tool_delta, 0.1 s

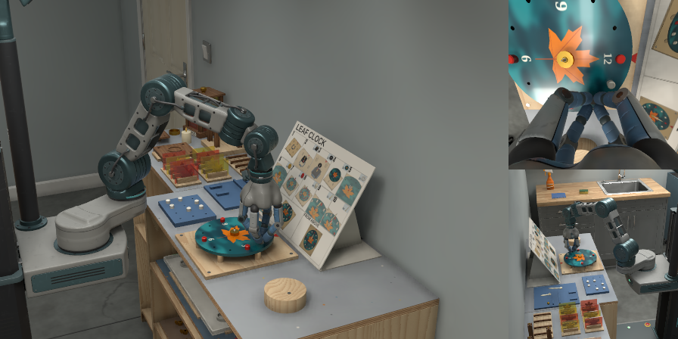R 17 813 1550, 0 100 0, 94 0 -35, 10, tips 0 -15 157, 14 0 158, 0 14 157, -15 0 157. Base. Camera 871, 0 38 93, 100 0 0

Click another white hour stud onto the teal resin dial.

R500500500500500500490t500504500i494500500m500494500r505500500 B500500500
